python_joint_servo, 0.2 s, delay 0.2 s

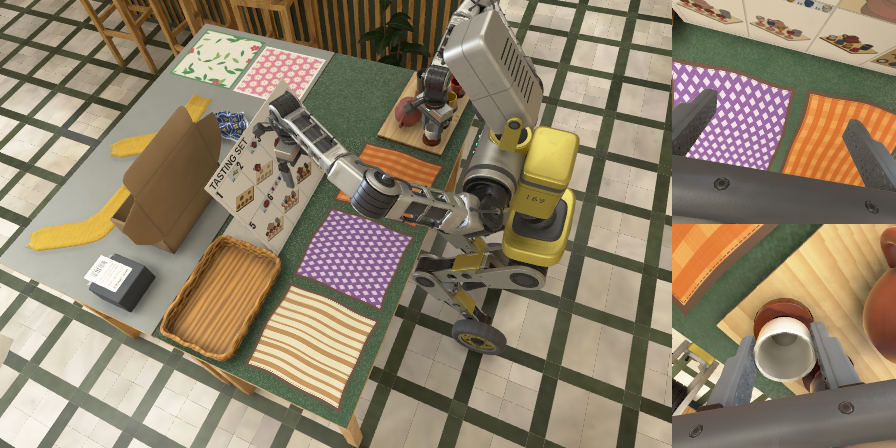R joints 122 45 -107 139 109 -78 30, 270 -137 59, 0 0 -100, 86 -52 0, 46. L joints 131 29 -122 64 125 -98 27, 520 237 220, 0 0 -100, 0 -100 0, 110. Torso joints 237. Base. Camera 34 868 1186, 29 -44 -85, -91 -40 -10
right.servo_j([2.121, 0.783, -1.874, 2.424, 1.903, -1.354, 0.520])
right.gripper.move(0.046)
left.servo_j([2.281, 0.510, -2.124, 1.116, 2.181, -1.707, 0.475])
left.gripper.move(0.110)
torso.move(0.237)
base.move(0.000, 0.000, 0.000)

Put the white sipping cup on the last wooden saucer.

right.servo_j([2.105, 0.780, -1.886, 2.430, 1.876, -1.342, 0.530])
right.gripper.move(0.043)
